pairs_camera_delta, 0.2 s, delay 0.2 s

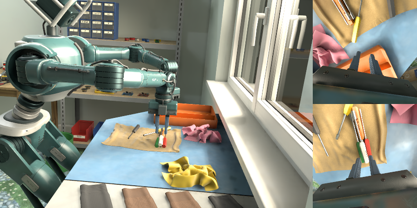R 20 106 1223, -5 96 26, 100 7 -6, 24. L 48 34 1432, -5 96 28, -68 -24 70, 27. Base. Camera 1242, 6 -96 -28

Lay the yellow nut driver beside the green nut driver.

R: position x=+2 y=+1 z=-30 rotation rx=+0.2 ry=-0.2 rz=-0.2 grip=+3 | L: position x=-1 y=+11 z=-14 rotation rx=+0.0 ry=+0.5 rz=+0.1 | base forward=+0 left=+0 turn_left=+0.0
